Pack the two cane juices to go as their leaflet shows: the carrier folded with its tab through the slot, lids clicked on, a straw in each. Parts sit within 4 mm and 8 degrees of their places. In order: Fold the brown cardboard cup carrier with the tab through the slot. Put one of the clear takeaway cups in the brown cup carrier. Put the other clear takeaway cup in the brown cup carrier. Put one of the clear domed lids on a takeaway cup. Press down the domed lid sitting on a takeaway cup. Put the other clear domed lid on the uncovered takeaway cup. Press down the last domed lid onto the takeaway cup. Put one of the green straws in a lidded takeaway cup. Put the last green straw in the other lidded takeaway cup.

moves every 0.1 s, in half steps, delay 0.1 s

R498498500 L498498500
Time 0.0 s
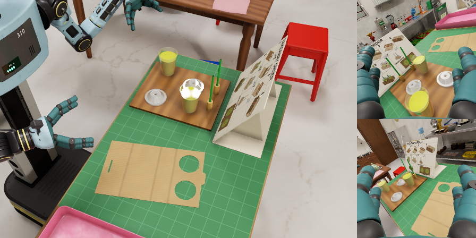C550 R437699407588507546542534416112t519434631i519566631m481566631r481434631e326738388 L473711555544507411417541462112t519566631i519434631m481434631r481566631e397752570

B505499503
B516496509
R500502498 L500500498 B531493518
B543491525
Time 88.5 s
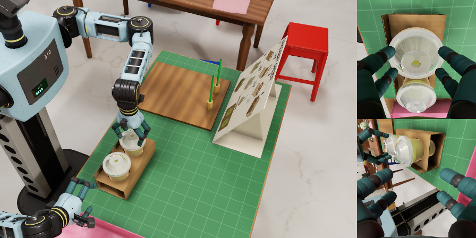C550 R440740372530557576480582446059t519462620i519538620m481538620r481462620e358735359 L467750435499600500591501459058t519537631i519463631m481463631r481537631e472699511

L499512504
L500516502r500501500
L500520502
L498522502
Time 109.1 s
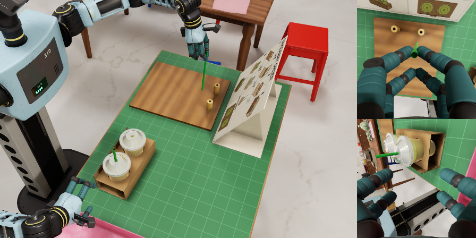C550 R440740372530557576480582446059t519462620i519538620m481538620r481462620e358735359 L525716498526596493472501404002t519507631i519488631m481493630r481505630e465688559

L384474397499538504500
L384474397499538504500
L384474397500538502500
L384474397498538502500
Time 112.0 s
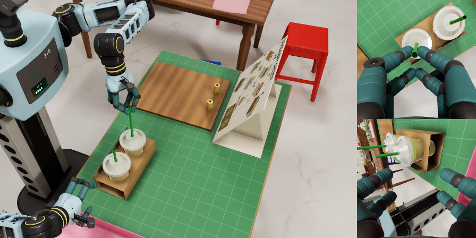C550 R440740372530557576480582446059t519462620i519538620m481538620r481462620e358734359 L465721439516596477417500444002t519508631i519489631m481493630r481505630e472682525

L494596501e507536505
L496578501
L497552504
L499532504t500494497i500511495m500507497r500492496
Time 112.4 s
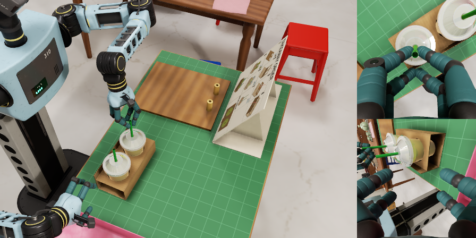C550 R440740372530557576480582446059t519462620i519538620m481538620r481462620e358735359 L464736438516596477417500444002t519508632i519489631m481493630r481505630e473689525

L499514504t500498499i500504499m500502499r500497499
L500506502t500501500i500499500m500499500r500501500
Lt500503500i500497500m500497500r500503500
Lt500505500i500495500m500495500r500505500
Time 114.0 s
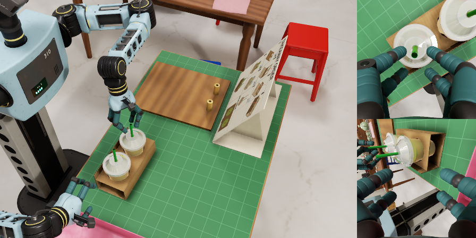C550 R440740372530557576480582446059t519462620i519538620m481538620r481462620e358735359 L464740439515596477417500444026t519521631i519479631m481479630r481521631e473690526

hold
hold
L500488502
L500476502
L499452504
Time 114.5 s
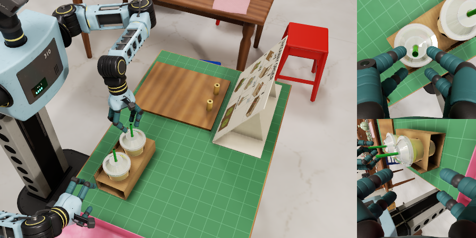C550 R440740372530557576480582446059t519462620i519538620m481538620r481462620e358735359 L464739439515596477417500444026t519521631i519479631m481479630r481521631e473690526

L498432510
L497418528498496498500
L496416550498490498500t500506500i500494500m500493500r500507500
L496422581496484497500t500517500i500483500m500483500r500517500
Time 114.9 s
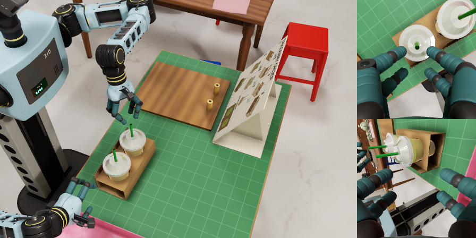C550 R440740372530557576480582446059t519462620i519538620m481538620r481462620e358735359 L464728441516596477417500444027t519521631i519478631m481479630r481521631e473686527

L497428606495478497500
L497438620495476495500i500489500m500489500r500511500
L495446617495476495500
L495458597496482497500
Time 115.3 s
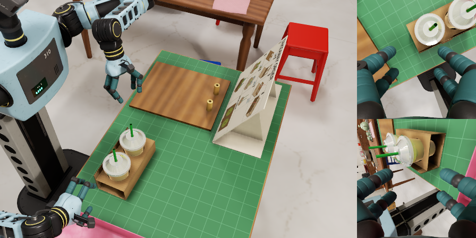C550 R440740372530557576480582446059t519462620i519538620m481538620r481462620e358735359 L464717457521594475425500434058t519538631i519463631m481463631r481536631e470682541

L496472571498486500500
L498484540500492500500
hold
hold
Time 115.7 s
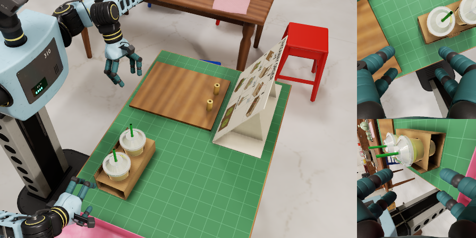C550 R440740372530557576480582446059t519462620i519538620m481538620r481462620e358735359 L463712468524594475430499429059t519538631i519462631m481462631r481537631e467682553

hold
hold
hold
hold
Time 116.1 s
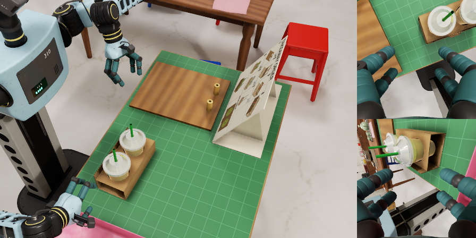C550 R440740372530557576480582446059t519462620i519538620m481538620r481462620e358735359 L463712468524594476430500429059t519538631i519462631m481462631r481538631e467682553

hold
hold
hold
hold
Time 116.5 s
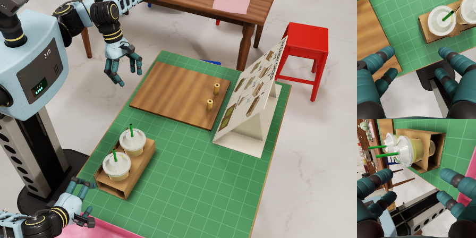C550 R440740372530557576480582446059t519462620i519538620m481538620r481462620e358735359 L463712468524594476430500429059t519538631i519462631m481462631r481538631e467682553

hold
hold
hold
hold
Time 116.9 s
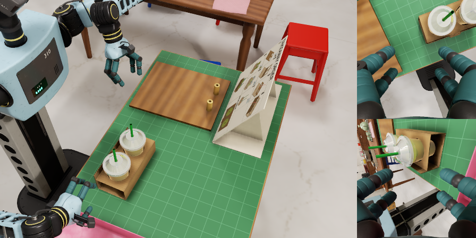C550 R440740372530557576480582446059t519462620i519538620m481538620r481462620e358735359 L463712468524594476430500429059t519538631i519462631m481462631r481538631e467682553

done
